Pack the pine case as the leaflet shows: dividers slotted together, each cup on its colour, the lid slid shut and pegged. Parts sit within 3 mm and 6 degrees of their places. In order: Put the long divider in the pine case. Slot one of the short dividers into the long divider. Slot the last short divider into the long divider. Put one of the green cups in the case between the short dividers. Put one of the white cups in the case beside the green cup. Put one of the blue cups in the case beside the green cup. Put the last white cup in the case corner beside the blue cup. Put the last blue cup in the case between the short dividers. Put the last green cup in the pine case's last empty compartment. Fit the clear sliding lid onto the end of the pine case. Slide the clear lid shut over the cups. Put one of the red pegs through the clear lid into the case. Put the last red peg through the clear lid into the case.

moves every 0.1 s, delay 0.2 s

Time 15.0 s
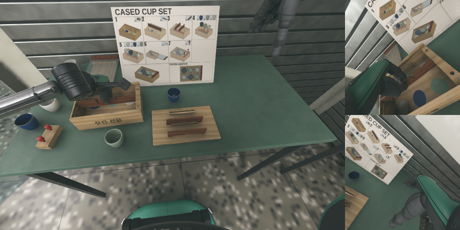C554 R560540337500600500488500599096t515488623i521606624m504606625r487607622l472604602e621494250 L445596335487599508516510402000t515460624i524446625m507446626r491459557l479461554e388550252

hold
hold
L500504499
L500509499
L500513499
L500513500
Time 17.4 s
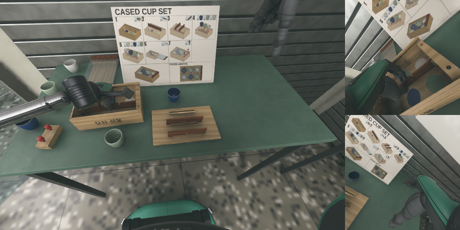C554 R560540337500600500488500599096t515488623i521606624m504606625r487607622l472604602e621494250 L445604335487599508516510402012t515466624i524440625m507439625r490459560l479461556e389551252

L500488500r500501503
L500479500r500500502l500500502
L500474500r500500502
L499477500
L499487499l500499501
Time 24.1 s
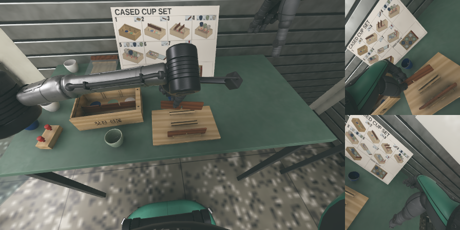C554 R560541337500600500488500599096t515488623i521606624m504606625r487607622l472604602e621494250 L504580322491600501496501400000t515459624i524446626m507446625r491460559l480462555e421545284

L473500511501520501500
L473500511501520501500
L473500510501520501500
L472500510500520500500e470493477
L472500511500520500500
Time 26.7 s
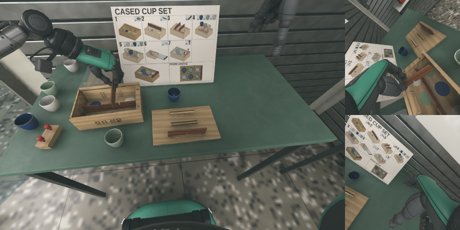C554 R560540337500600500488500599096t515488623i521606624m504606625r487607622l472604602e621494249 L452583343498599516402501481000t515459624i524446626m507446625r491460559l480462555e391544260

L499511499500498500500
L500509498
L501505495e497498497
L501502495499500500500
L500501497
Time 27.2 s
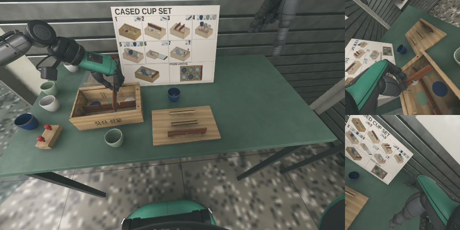C554 R560540337500600500488500599096t515488623i521606624m504606625r487607622l472604602e621494249 L452587342498599515402501478000t515459624i524446626m507446625r491460559l480462555e390545258

L500502500498500500500
L500504501497500499500
L500507501496500499500
L499509502495500499500
L500510501
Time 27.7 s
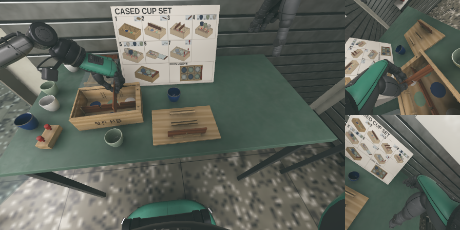C554 R560540337500600500488500599096t515488623i521606624m504606625r487607622l472604602e621494249 L452589341499599511402501478000t515459624i524446626m507445625r491460559l480462555e391545259

L500510501498500500500
L500507500
L500503500
hold
hold
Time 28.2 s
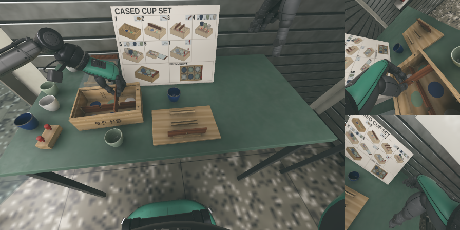C554 R560540337500600500488500599096t515488623i521606624m504606625r487607622l472604602e621494249 L452593342499600508402501478000t515459624i524446626m507445625r491460559l480462555e392546261

L500502499
L500505499501500500500
L500508499
L500508500
L500505500
L500502500
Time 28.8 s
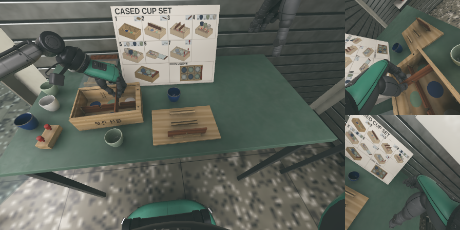C554 R560540337500600500488500599096t515488623i521606624m504606625r487607622l472604602e621494249 L452595341499600509402501478000t515459624i524446626m507445625r491460559l480462555e392547260

hold
hold
L500504500
L500509500
L500513499
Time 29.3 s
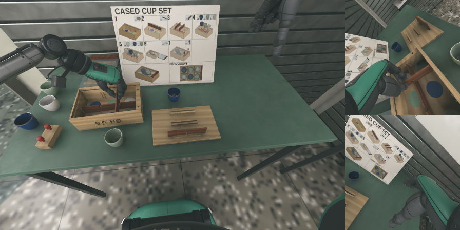C554 R560540337500600500488500599096t515488623i521606624m504606625r487607622l472604602e621494249 L452597342499600509402501478000t515459624i524446626m507445625r491460559l480462555e392548260

L500513500
L500512500
L500509500
L500505500
hold
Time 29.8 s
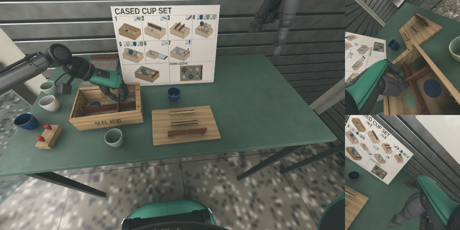C554 R560540337500600500488500599096t515488623i521606624m504606625r487607622l472604602e621494249 L452603341499600508402501478000t515459624i524446626m507445625r491460559l480462555e393550260

hold
Lt502485495i498509497m499506497l500501501
Lt500495498i499503499m500502499l500500501
Lt500501500i500499500m500499500l500499500
Lt500501500i500498500m500499500l500499500
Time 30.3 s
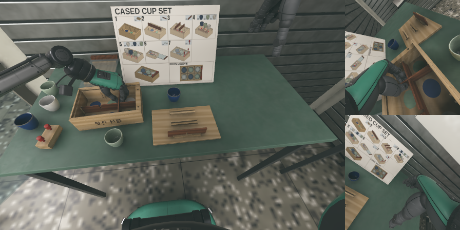C554 R560540337500600500488500599096t515488623i521606624m504606625r487607622l472604602e621494249 L452603342499600509402501478000t515460625i524446626m507445625r491460559l480463555e393550260

Lt500501500i500498500m500498500
Lt500502500i500497500m500497500
Lt500505500i500495500m500495500r500500501
Lr500500502l500500502
Lm499498501r500499505l500499503
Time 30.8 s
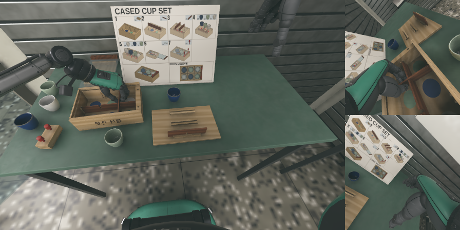C554 R560540337500600500488500599096t515488623i521606624m504606625r487607622l472604602e621494249 L452603342499600508402501478007t515463625i524442626m507441625r491460559l479462555e393550260

hold
L500498499m499501500l500499503
L500492499r499500502
L500484500r499500502
L500476500e498489501
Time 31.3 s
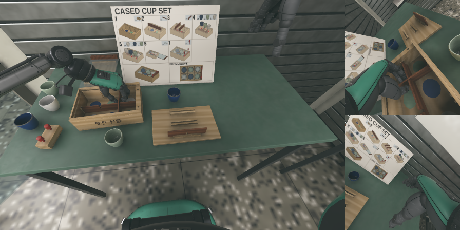C554 R560540337500600500488500599096t515488623i521606624m504606625r487607622l472604602e621494249 L452602341499600508402501478012t515467625i524439626m506440625r490459564l479461559e393550260

L500474500e497488501
L500481500r500500501
hold
hold
hold
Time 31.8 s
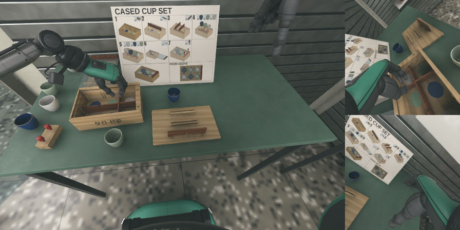C554 R560540337500600500488500599096t515488623i521606624m504606625r487607622l472604602e621494249 L452593342499600509402501478012t515467625i524439626m506440625r490459566l479461560e392546260

hold
L502485500500499500500t500505500i499496500m500495500
L504469501500497500500i499495500m500494500
L511455503500492500500
L517453503500486500500
L524456501500482500500t500501500
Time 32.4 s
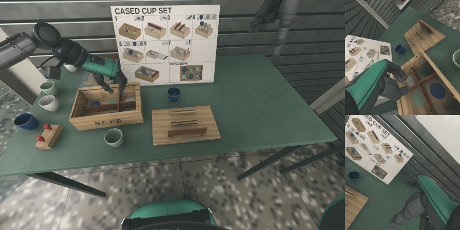C554 R560540337500600500488500599096t515488623i521606624m504606625r487607622l472604602e621494249 L453586342499600509403501475020t515471625i523436626m506435625r490460566l479461560e392543261

L527464497500481500500e501483505
L529474490500480500500e500485503
L530482485500480500500e500487502
L532489479500480500500
L534493475500480500500
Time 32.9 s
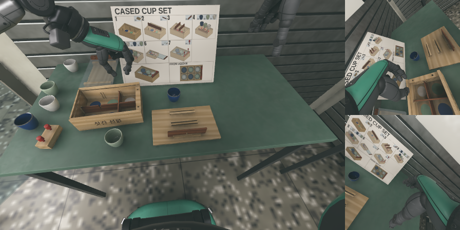C554 R560540337500600500488500599096t515488623i521606624m504606625r487607622l472604602e621494249 L465568340496600508416501446023t515472625i523434626m506434625r490460566l479461560e392536263

L535496472500480500500
L534497472499480499500
L534498472499480499500
L534497473500479500500
L534497473500480500500
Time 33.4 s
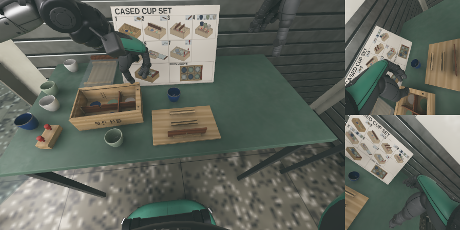C554 R560540337500600500488500599096t515488623i521606624m504606625r487607622l472604602e621494249 L482565328494600506438501421023t515472625i523434626m506434625r490460566l479461560e396533268

L534497473499480500500
L534498473499480500500
L533501474500480501500e542490527
L530508477500480501500e544493524
L527517481500480500500e543500520
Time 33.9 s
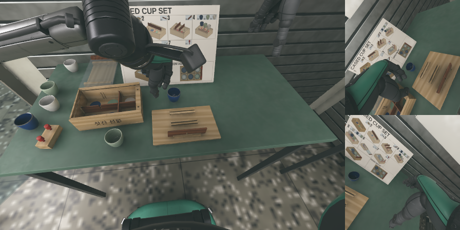C554 R560540337500600500488500599096t515488623i521606624m504606625r487607622l472604602e621494249 L499564314493600503469501405023t515472625i523434626m506434625r490460566l479461560e413529281

L522531486499480500500e539508515
L517541491499480500500e534505511
L512549495500483500500e527508508
L508550497500487500500e521516505
L505543498500493500500e513520502
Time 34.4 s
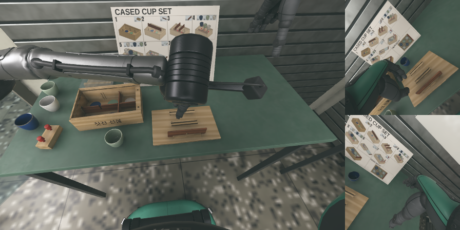C554 R560541337500600500488500599096t515488623i521606624m504606625r487607622l472604602e621494250 L511578307492600500503500400023t515472625i523434626m506434625r490460566l479461560e431531289

L502531499500497499500e506515500
L500517499
L500506500
L500500500500500500500
hold
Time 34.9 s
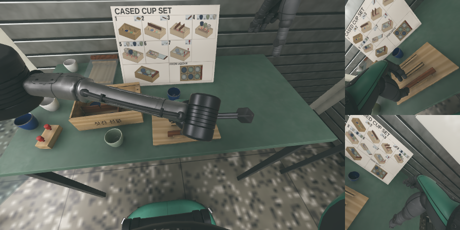C554 R560540336500600500488500599096t515488623i521606624m504606625r487607622l472604602e621494249 L513594306492600499512500401023t515472625i523434626m506434625r490460566l479461560e435537289

hold
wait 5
L501503502500499501500t500494500i500507500m500505500
L502506503
L502510502t500494500i500507499m500505500
L501512500t500494500i500507499m500505500
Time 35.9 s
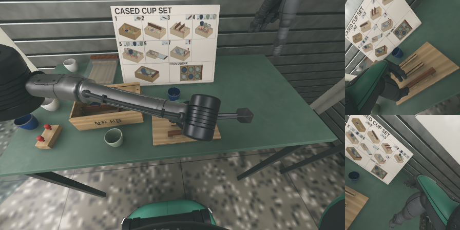C554 R560540337500600500488500599096t515488623i521606624m504606625r487607622l472604602e621494249 L513595307491600499513500401015t515468625i523439626m506437625r490460566l479461560e436538290

L500515500t500495500i500506500m500505500
L499517500t500495500i500505500m500505500
L499512500t500494500i500505500m500505500
Lt500499499i500501499m500505500
Li500501499m500505500
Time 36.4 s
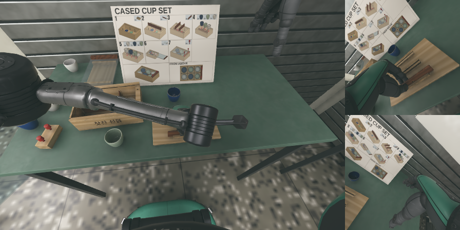C554 R560540337500600500488500599096t515488623i521606624m504606625r487607622l472604602e621494249 L513602307491600499513500401002t515462625i524446626m506444625r490460566l479461560e436541289

Lt501489496i499506498m500503498r500500499l500500499
Lt502480493i498509497m499504496r500500497l501500497
Lt503475491i497511496m499507495
Lr500500497
Lt502479492i497512495m500509495r500500497l501500497
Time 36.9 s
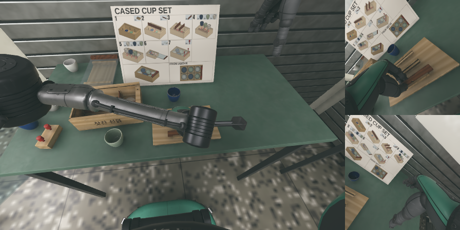C554 R560540337500600500488500599096t515488623i521606624m504606625r487607622l472604602e621494249 L513602307491600499513500401000t515460624i524446626m506445625r490460564l479461557e436541289

hold
Lr500500497
Lr500499497l500500498
Li497510496l501502501
hold
hold
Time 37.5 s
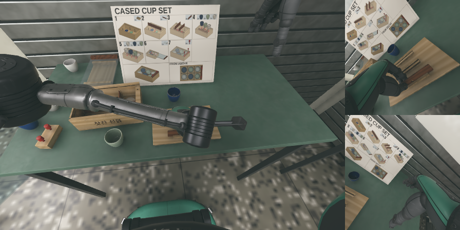C554 R560540337500600500488500599096t515488623i521606624m504606625r487607622l472604602e621494249 L513602307491600499513500401000t515460625i524446626m507446625r490459559l479461554e436541289

Li498510496
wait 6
L500485500
L500468500e498484501
L498452501501502500500e494475501
L493449503500504500500e487473499
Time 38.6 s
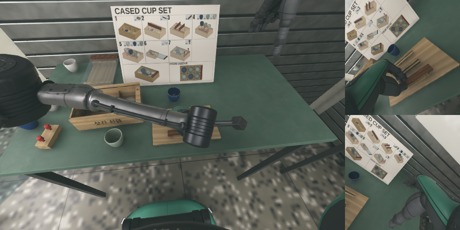C554 R560540336500600500488500599096t515488623i521606624m504606625r487607622l472604602e621494249 L513599307491600499513500401000t515459624i524446626m507445625r490459559l480463555e436539289

L481459507500510501500
L470474512500516501500
L464488514500520501500
L463496515500521501500
L463499514501521501500
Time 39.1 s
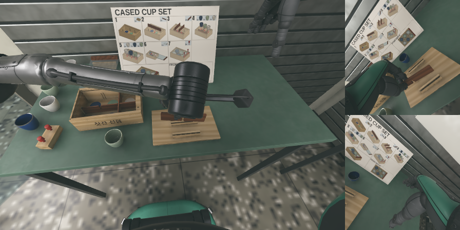C554 R560541337500600500488500599096t515488623i521606624m504606625r487607622l472604602e621494250 L504580311490600501497501400000t515459624i524446626m507445625r490459559l480463555e419530285

L464500514501520501500
L464500514501520501500
L463500515500520500500e461498464
L463500515500520500500e464497463
L463499515501520501500
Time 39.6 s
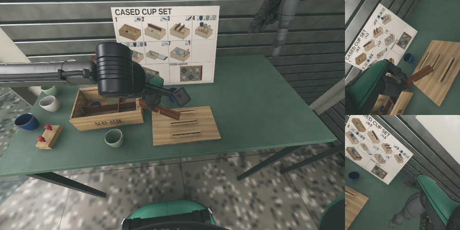C554 R560541337500600500488500599096t515488623i521606624m504606625r487607622l472604602e621494250 L486580318489599506462501407000t515459624i524446626m507445625r490459559l480463555e397530269

L464499515501521501500
L463500515500521501500
L463500515500521501500
L463500514501520501500
L464500514501520501500
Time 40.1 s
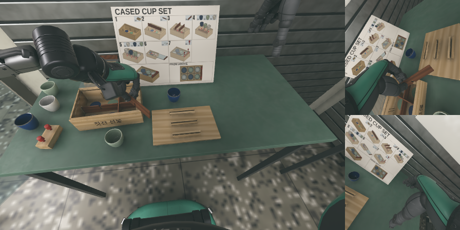C554 R560540337500600500488500599096t515488623i521606624m504606625r487607622l472604602e621494250 L467580325491599510432501426000t515459624i524446626m507445625r490459559l480463555e385529253

L463500515501521501500
L463499515501521501500
L463500515501521501500
L464500514501521501500
L465501514500520501500e503501506
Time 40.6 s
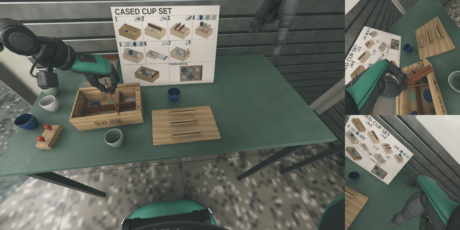C554 R560540337500600500488500599096t515488623i521606624m504606625r487607622l472604602e621494249 L449579333494599514411501454000t515459624i524446626m507445625r490459559l480463555e383531248

L472505512500516501500
L480509509501512501500
L490509504501507501500
L496504501
hold
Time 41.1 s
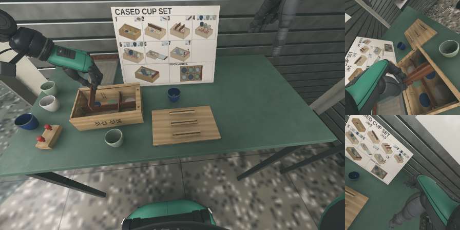C554 R560540337500600500488500599096t515488623i521606624m504606625r487607622l472604602e621494249 L435582338497599516402500480000t515459624i524446626m507445625r490459559l480463555e384533251

hold
L500504499500497498500
L499508499499496497500
L499511499499497497500
L500510500
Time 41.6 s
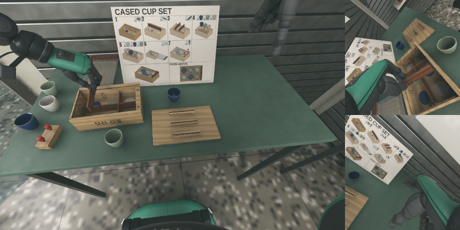C554 R560540337500600500488500599096t515488623i521606624m504606625r487607622l472604602e621494250 L434584338498599516402502478000t515459624i524446626m507445625r490459559l480463555e384533250

L501507497
L501503494
L501501495
L500502498499499500500
L500504501497500499500
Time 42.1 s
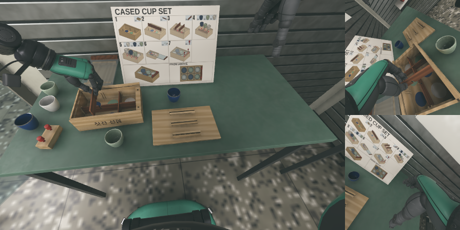C554 R560540337500600500488500599096t515488623i521606624m504606625r487607622l472604602e621494250 L435587337499599516403503477000t515459624i524446626m507445625r490459559l480463555e383535249

L500506502496500499500
L500508502496500499500
L500510501496500500500
L499510501497500500500
L500508501
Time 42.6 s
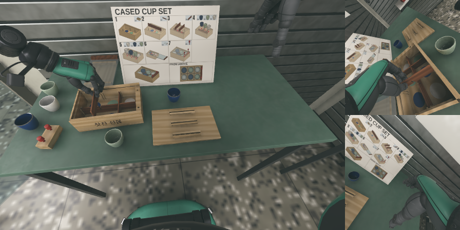C554 R560540337500600500488500599096t515488623i521606624m504606625r487607622l472604602e621494249 L435591337500600510403503477000t515459624i524446626m507445625r490459559l480463555e385536252

L500505500
hold
hold
hold
L500502499
L500504499500499500500
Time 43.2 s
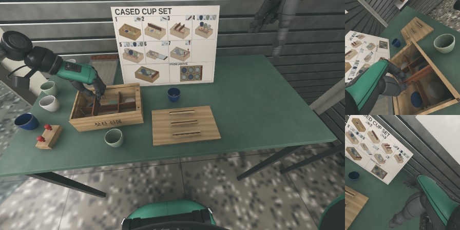C554 R560540337500600500488500599096t515488623i521606624m504606625r487607622l472604602e621494250 L435593338500600509403502477000t515459624i524446626m507445625r490459559l480463555e385537252

L500507499
L500508499
L500506499
hold
hold
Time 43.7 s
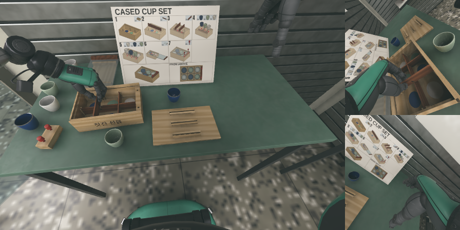C554 R560540337500600500488500599096t515488623i521606624m504606625r487607622l472604602e621494249 L435596337500600509403502476000t515459624i524446626m507445625r490459559l480463555e385538252

hold
L500504500
L500509500e500498500
L500513500e501501501
L499513500e501503501
L499512500
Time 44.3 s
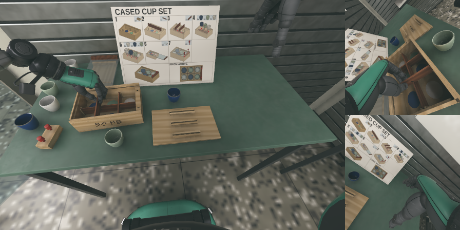C554 R560540337500600500488500599096t515488623i521606624m504606625r487607622l472604602e621494250 L435599337500600509403502476000t515459624i524446626m507445625r490459559l480463555e385538252

L500509500
L500505500
hold
hold
hold
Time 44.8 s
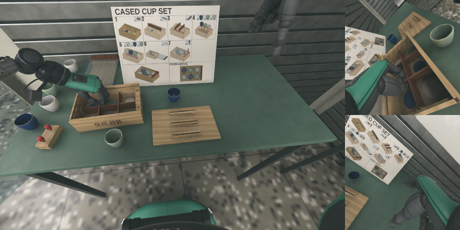C554 R560540337500600500488500599096t515488623i521606624m504606625r487607622l472604602e621494249 L434604337500600509403502476000t515459624i524446626m507445625r490459559l480463555e386539253

Lt501490496i499505498m499505497
Lt501500500i500501500m500501500
Lt500501500i500499500m500499500
Lt500501500i500498500m500498500
Lt500501500i500498500m500498500
Lt500502500i500497500m500497500
